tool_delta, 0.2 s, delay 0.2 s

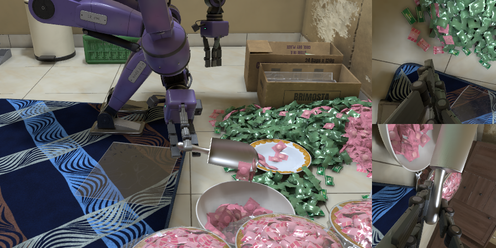R -2 515 846, 14 45 -88, 15 -89 -43, 19. L 109 499 1473, 0 99 -17, 51 -14 -85, 0. Camera 745, 0 47 88, 100 0 0

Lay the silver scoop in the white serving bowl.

R485478547488490496481 L500500500
